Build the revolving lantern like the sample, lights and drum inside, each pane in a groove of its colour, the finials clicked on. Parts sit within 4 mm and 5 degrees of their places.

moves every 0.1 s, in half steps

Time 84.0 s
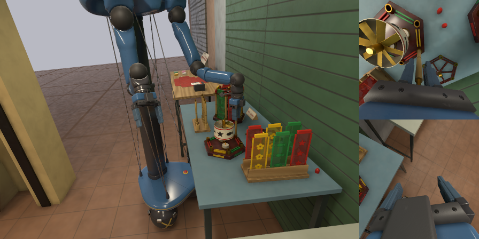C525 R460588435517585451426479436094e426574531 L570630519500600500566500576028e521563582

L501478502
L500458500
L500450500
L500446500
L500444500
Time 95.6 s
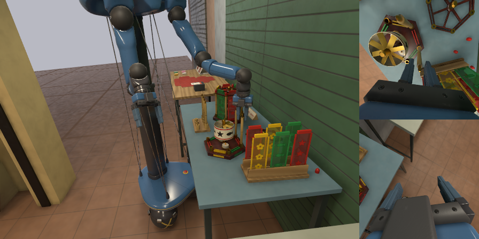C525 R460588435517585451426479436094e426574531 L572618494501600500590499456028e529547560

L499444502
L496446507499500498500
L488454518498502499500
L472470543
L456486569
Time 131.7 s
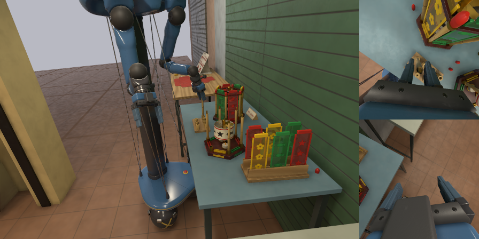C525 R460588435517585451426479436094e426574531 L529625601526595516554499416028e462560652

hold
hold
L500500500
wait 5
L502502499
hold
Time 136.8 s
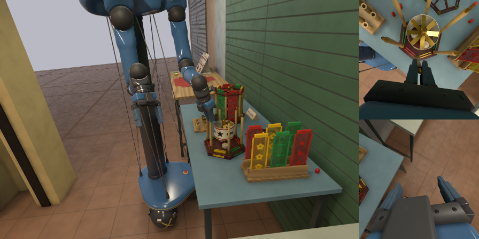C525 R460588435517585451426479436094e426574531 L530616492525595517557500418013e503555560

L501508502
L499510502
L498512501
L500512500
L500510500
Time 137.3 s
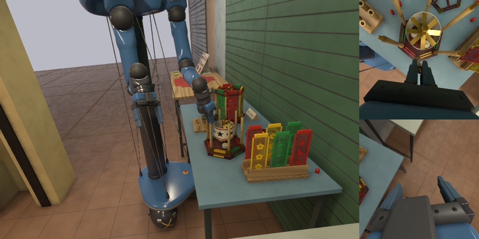C525 R460588435517585451426479436094e426574531 L530619492525595516557500418013e503556561

L500510500
L500510500
L500510500
L500510500
L500510500
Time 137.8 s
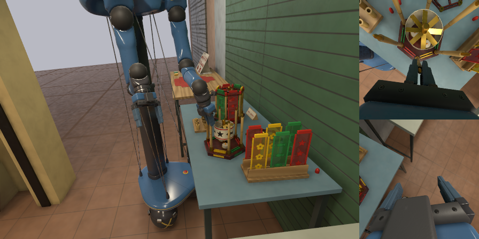C525 R460588435517585451426479436094e426574531 L530622492525596516557500418013e503555560

L500510500
L500508500
hold
hold
L498502501500500500515
hold
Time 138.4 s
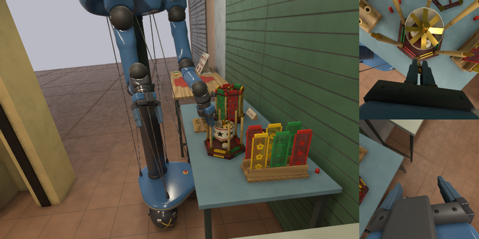C525 R460588435517585451426479436094e426574531 L530624492525595517557500418013e503555560

hold
hold
hold
hold
L501498502
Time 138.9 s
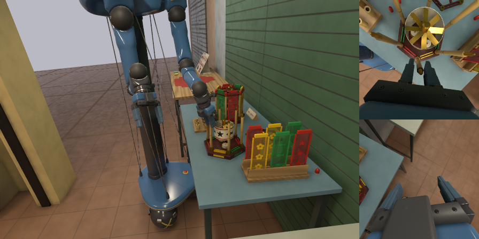C525 R460588435517585451426479436094e426574531 L530624492525595517557500418028e503555560

hold
hold
hold
hold
hold
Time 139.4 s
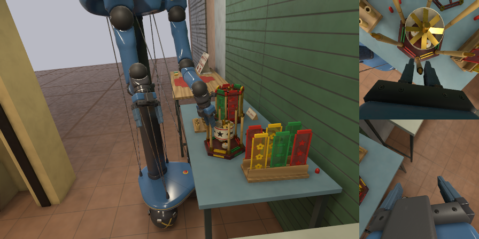C525 R460588435517585451426479436094e426574531 L530624492525595517557500418028e503555560

hold
L495480497
L490460492
L487450491
L485448491
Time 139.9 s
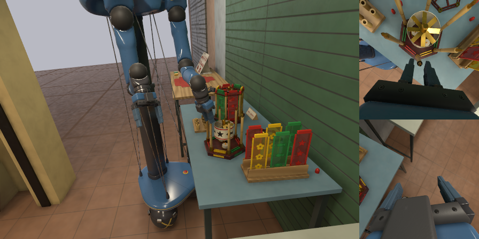C525 R460588435517585451426479436094e426574531 L528615490525595516557499418028e502555560

L485446490
L487446491500502500508
L492458494500504500500
L501476498502508499500
L533492502501516498500
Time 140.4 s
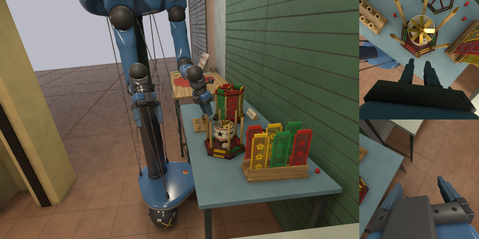C525 R460588435517585451426479436094e426574531 L525605488525595516554499416028e501554559

L566502507499524496500
L590504513498528494500
L604500516498526494500
L606498518499524496500
L606498518499522496500
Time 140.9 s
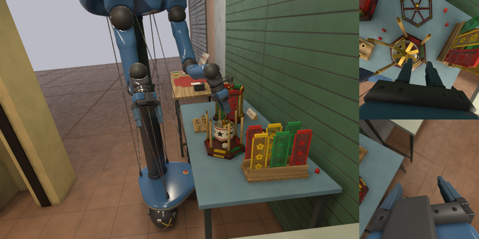C525 R460588435517585451426479436094e426574531 L553605492532594507530497405036e509557564

L605500520498522494500
L603504523498522494500
L602508525498524494500
L602510525498524494500
L596514528498524494500
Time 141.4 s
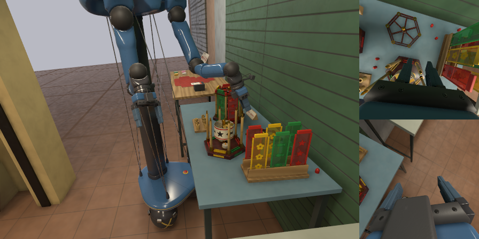C525 R460588435517585451426479436094e426574531 L581607499538593498508495400036e519557569

L591516530500522494500
L571514527501518496500
L551510520499512498500
L526506512499506498500
hold
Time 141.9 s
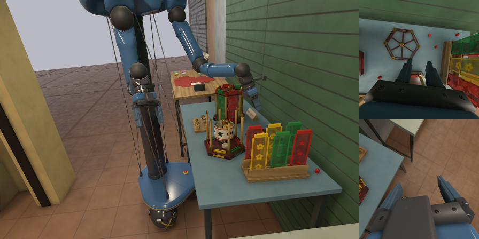C525 R460588435517585451426478436094e426574531 L596610504539592494496495400036e525557572

L500498500
hold
hold
hold
R500504500 L498504501
R500514500e500516500 L498516501e499518502
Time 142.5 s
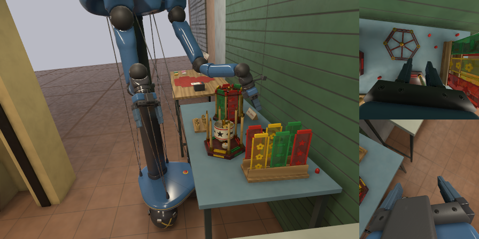C525 R460589434517585451426478436094e426574531 L596610504540592494496495400036e525557572

R498530501e500534500 L500530500e501534502
R500544500e500542500 L500542500e501544502
R500552500e499542504 L502550499e500542500
R500548500e499542504 L500550500e501542502
R500540500e500540500 L500542500e499542502
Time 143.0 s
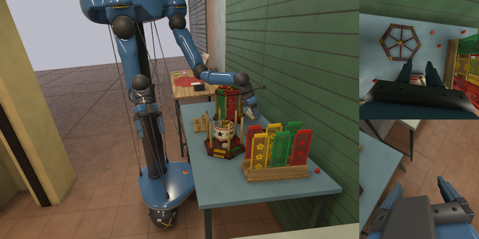C525 R460602434517585451426479436094e426585532 L596624504540592494496495400036e525568572

R500538500e500540500 L500540500e499542502
R500540500e500540500 L500540500e500542500
R500536500e499540498 L500534500e500542500
R500524500e502538493 L500524500e499540502
hold
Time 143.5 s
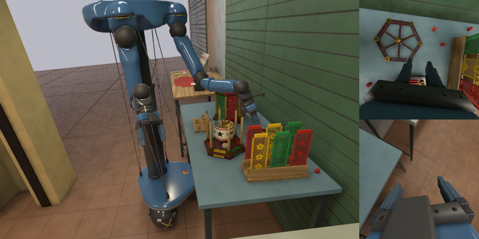C525 R460611434517585451426478437094e426596531 L596632504540592494496495400036e525579572

hold
hold
R499502502
hold
L502502501500502500500
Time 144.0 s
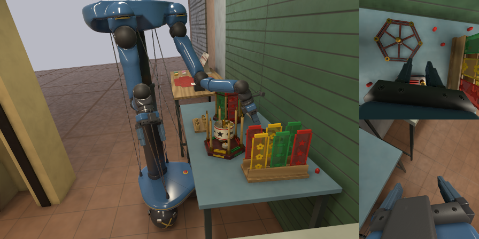C525 R460611435517585451426479437094e426596531 L596632504540592494495495400036e525579572

L513512509499506498500
L525524523499512496500
L534536536500520494500
L542544549499526490500
L541552555499528488500
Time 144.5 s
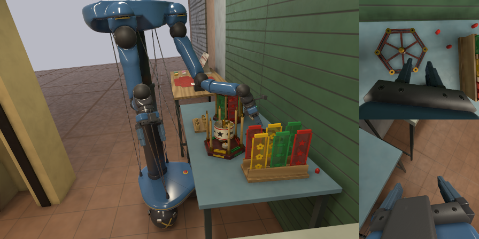C525 R460611434517585451426479436094e426596531 L604640512543590488481496402036e526583579

L536554559499528488500
L529552556499528488500
L524546552499526488500
L517536541499520490500
L511524528500512492500
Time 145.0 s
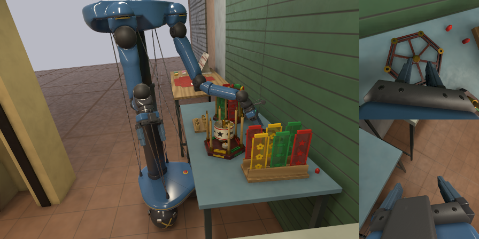C525 R460611435517585451426479436094e426596531 L612654527548584476456499410036e523588591

L505512513501506496500
L502506506
hold
L500500500
hold
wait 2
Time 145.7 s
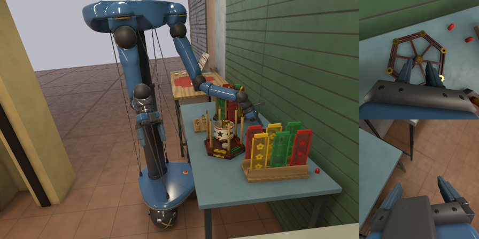C525 R460611435517585451426479436094e426596531 L612655528549584475455500411036e523588592

L507510496
L514522492
L518530491
L520532491
L518528491
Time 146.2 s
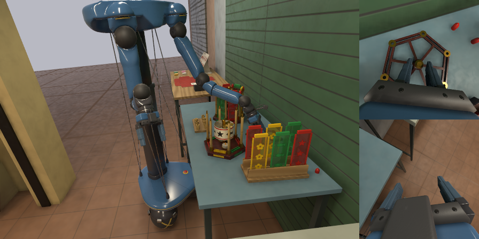C525 R460611435517585451426479436094e426596531 L617662526549584475455500411036e529585588

L511520495
L506510498
hold
hold
L498498501500500500464
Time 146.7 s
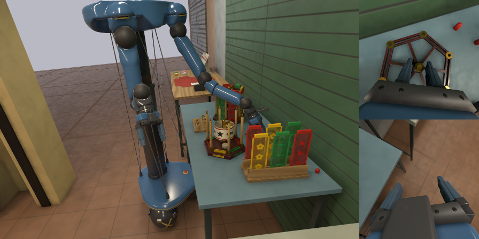C525 R460611435517585451426479436094e426596531 L618664525549584475455500411036e532583585

hold
hold
hold
hold
hold
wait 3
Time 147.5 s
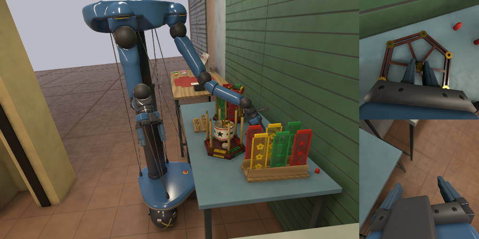C525 R460611435517585451426479436094e426596531 L618664525549584475455500411021e532583585

hold
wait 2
L500482500
L500460500
L497434497
L490416494501500502500
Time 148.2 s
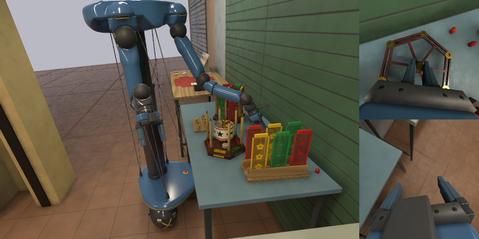C525 R460611435517585451426478436094e426596531 L618656525549584475455500411021e529585588

L483404490
L478400487501500502500
L476398486501500504500
R500500500 L477398483
L475400482501500502500
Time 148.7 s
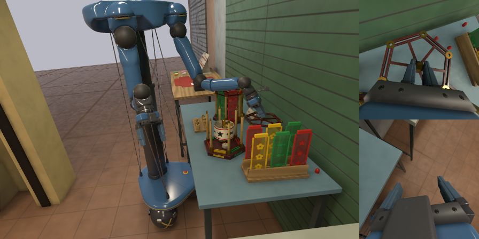C525 R460611435517585451426479437094e426596531 L612629522546585476455499411021e524587588

L470400481501500504500
L464402481
L453408479
L436420477
L423434475
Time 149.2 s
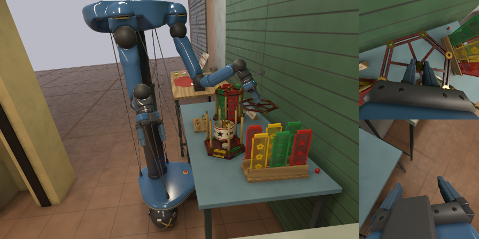C525 R460611435517585451426478437094e426596531 L599604517545586476455499411021e523586584

L410456474
L404474474500498500500
L400490475499498498500
L398500475
L398504475499500498500
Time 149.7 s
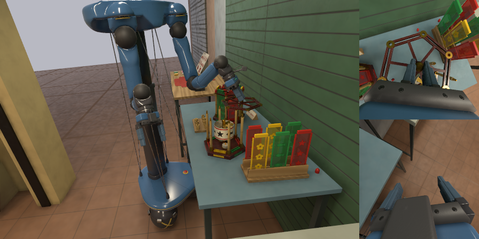C525 R460611435517585451426478437094e426596531 L573597510546585476456499410021e512589583

L401504476499500496500
L411502478499500496500
L427502482499500498500
L456514489499500498500
L481528497
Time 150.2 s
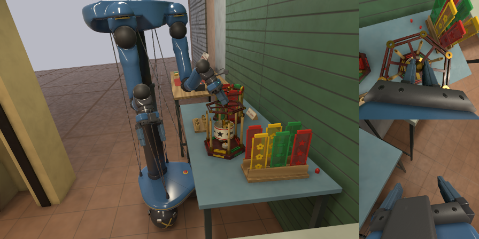C525 R460611434517585451426479437094e426596531 L552599504549584476456500410021e503591584

L496526499
L500514500
L500506500
hold
hold
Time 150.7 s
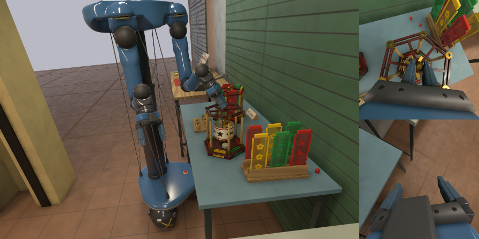C525 R460611435517585451426479436094e426596531 L551603504549584476456500410021e502591586

hold
L501498502
hold
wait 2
L500500500
L501506502500498500500
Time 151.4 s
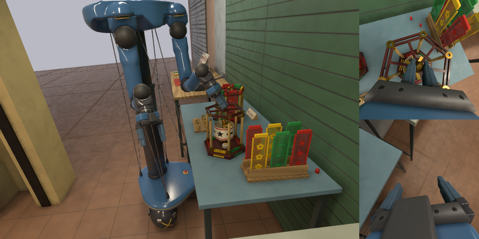C525 R460611435517585451426479436094e426596531 L551604504549584476456500410021e502591586

L499508502
L499508502
L500508500
L500510500
L500508500
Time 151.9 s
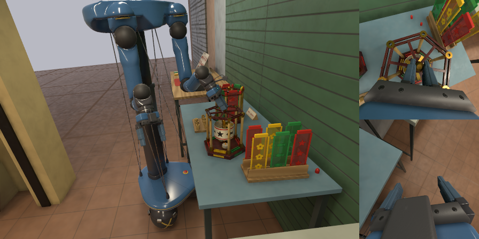C525 R460611435517585451426479436094e426596531 L551607504549584476457500410021e502592587

L500508500
L498508501
L499508502
L501508502
L500508500
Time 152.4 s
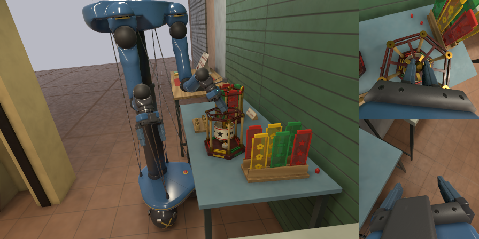C525 R460611435517585451426479436094e426596531 L551609504549584476457500410021e502592589

L500508500
L500508500
L500506500
hold
hold
L500502500499500498515
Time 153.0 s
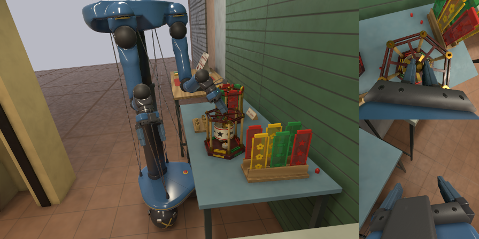C525 R460611435517585451426479437094e426596531 L551611504549584476457500410021e501592589

hold
hold
hold
hold
L499500502
hold
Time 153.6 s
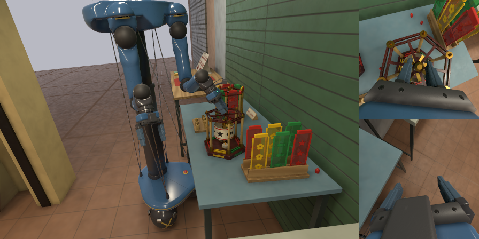C525 R460611435517585451426479436094e426596531 L551611504550583476457500410036e501592590

hold
hold
L491484504
L482466509500500500496
L474456511
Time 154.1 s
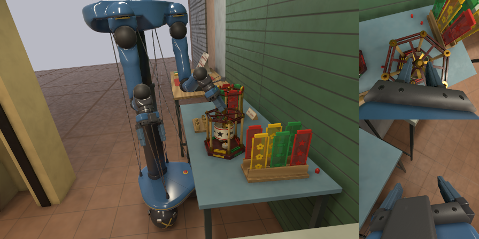C525 R460611434517585451426479436094e426596531 L548606506550583476457500410035e501593590

L475458517501500502500
L497474542503498505500
L522492567504498507500
L540506582504498507500
L547514591504496507500
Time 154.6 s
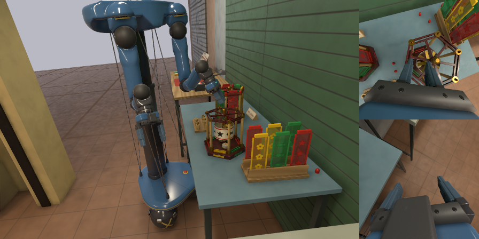C525 R460611434517585451426479436094e426596531 L552603522546586479458500409032e501594596

L547524591504496507500
L541536586504496507500
L532554574504498507500
L521574565506498507500
L509588551506498509500
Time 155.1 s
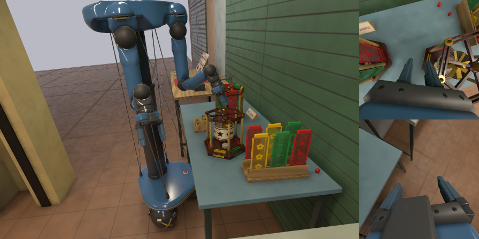C525 R460611435517585451426479436094e426596531 L561618543539591484460500408032e496596611

L502594541504498509500
L498598533504498507500
L496600530504498507500
L495598528502498508500
L496592526502500508500
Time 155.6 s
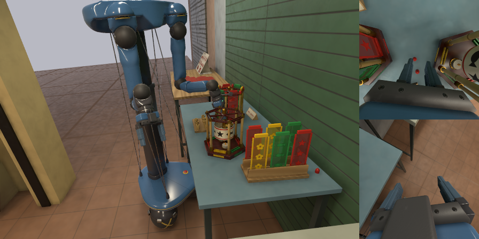C525 R460611435517585451426479436094e426596531 L560645552532594487462500408032e490596619

L496578524504500507500
L496560518
L499536511501500502500
L499516504501500502500
L499504502
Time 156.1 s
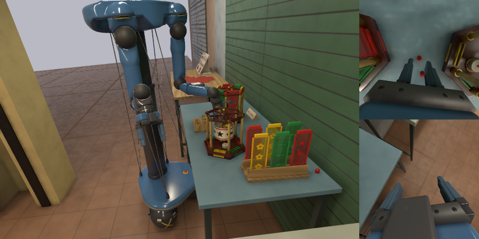C525 R460611435517585451426479436094e426596531 L560657555529595489462500408032e489596620

hold
hold
L500500500
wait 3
L505514497
L511528493498500501500
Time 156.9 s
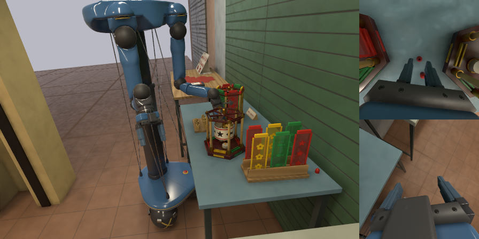C525 R460611435517585451426479436094e426596531 L560659555528595489462500408032e489596620

L513534493
L513534495
L510530497
L506524498
L503512497
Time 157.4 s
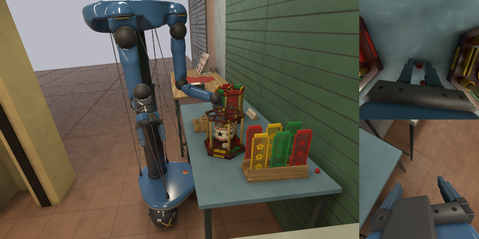C525 R460611435517585451426479436094e426596531 L563668553528595488462500408032e492596617

hold
hold
L499500502500500500468
hold
L500500500
hold
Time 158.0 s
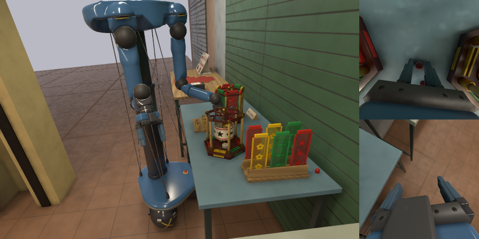C525 R460611435517585451426479436094e426596531 L563668553528595488462500408024e492596617

hold
hold
hold
hold
L500480500
L500458500
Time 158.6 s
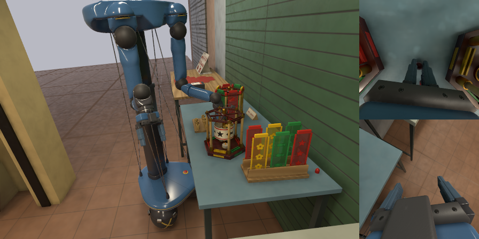C525 R460611435517585451426479436094e426596531 L563666553528595488462500408016e492596617

L503440495
L508426490
L513414480500502500500
L517408471
L518408466500502500500
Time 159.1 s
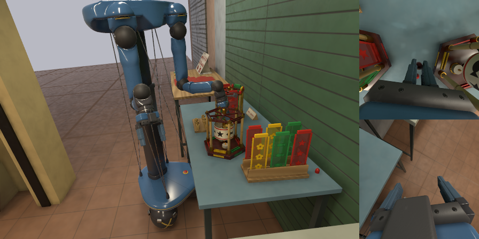C525 R460611435517585451426479437094e426596531 L566642548528595487461499408016e494596614

L518410460
L515410455500502500500
L512412451
L512412449500502500500
L512414449500502500500
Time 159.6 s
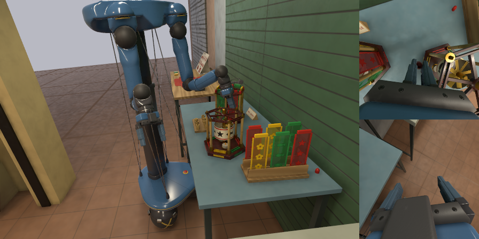C525 R460611435517585451426478437094e426596531 L570620537528595487459499409016e505595601

L510418444500502500500
L507426438500502500500
L502446437
L500468444500502500500
L501496465
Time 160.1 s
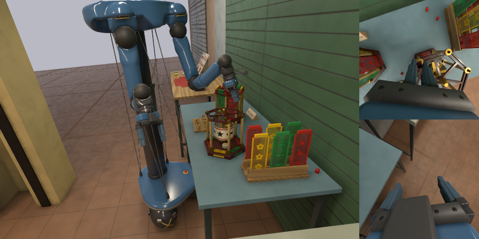C525 R460611434517585451426479437094e426596531 L571603521528595487458500409016e515588585

L500520485
L499522498
L501512502
L501506502
L500502500
